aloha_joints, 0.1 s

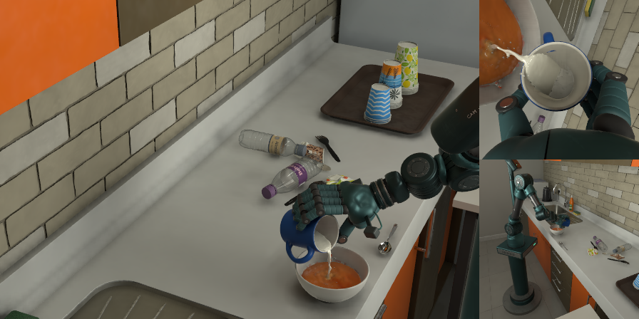R joints 10 18 135 -62 7 -69, 447 217 129, 25 84 -47, 3 48 88, 70, tips 0 -48 144, 35 36 146, 12 41 146, -12 40 147, -35 32 146. Camera -797 786 1042, 83 -28 -49, -31 -95 1
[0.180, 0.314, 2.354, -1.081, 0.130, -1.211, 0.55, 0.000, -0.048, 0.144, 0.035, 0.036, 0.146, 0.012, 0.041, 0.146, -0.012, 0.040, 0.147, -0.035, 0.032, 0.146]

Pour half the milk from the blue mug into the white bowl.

[0.157, 0.273, 2.331, -1.014, 0.155, -1.053, 0.43, 0.000, -0.022, 0.140, 0.035, 0.027, 0.145, 0.012, 0.027, 0.145, -0.012, 0.026, 0.145, -0.035, 0.027, 0.145]
